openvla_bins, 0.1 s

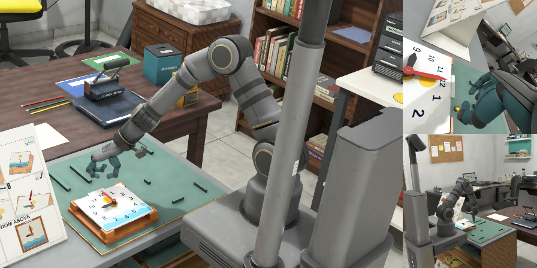R -270 123 1585, -10 87 49, -99 -4 -15, 9, tips 15 24 90, 15 54 91, 6 37 62. Base. Camera 974, 10 -86 -49

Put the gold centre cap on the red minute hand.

127 133 133 130 110 118 28 128 128 128 128 128 128 128 128 128 128 128 128
